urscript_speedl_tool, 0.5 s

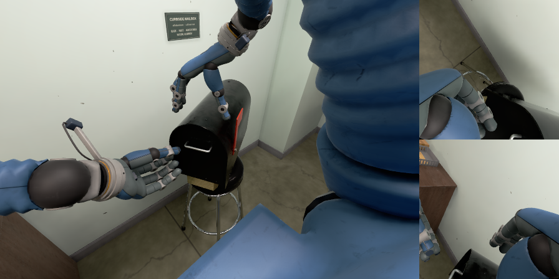R -31 283 551, 1 100 0, -94 1 35, 154, tips 26 -17 196, 37 167 199, 7 168 200, -22 168 194. L -127 396 432, 70 16 70, 40 -89 -20, 29, tips 27 -47 198, 37 -102 200, 7 -103 200, -22 -104 194. Camera 1502, 0 60 80, 100 0 0

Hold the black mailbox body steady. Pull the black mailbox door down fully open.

speedl(in_tool([0.001, 0.002, 0.003, -0.01, 0.00, 0.00]), a=5) # right
rq_move(0) # right
set_thumb([0.000, 0.000, 0.000]) # right
set_index([0.000, 0.000, 0.000]) # right
set_middle([0.000, 0.000, 0.000]) # right
set_ring([0.000, 0.000, 0.000]) # right
speedl(in_tool([-0.038, -0.032, 0.058, -0.29, 0.51, -0.40]), a=5) # left
rq_move(205) # left
set_thumb([0.000, 0.000, 0.000]) # left
set_index([0.000, 0.000, 0.000]) # left
set_middle([0.000, 0.000, 0.000]) # left
set_ring([0.000, 0.000, 0.000]) # left
